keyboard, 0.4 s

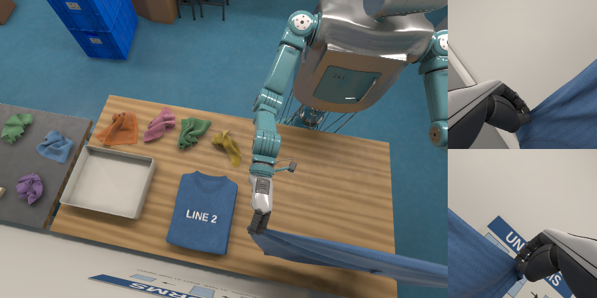R 80 662 39, -14 71 -69, -14 -71 -69, 0, tips 14 46 121, 22 54 125, 2 53 123. L 669 663 -82, -13 71 -69, 14 70 70, 0, tips 15 -43 123, 21 -58 125, 4 -57 125. Base. Camera 1982, -1 93 37, 100 1 0

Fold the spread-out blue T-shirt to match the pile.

R> d7 f28 w40 i1 l1 L> d9 f27 w42 i1
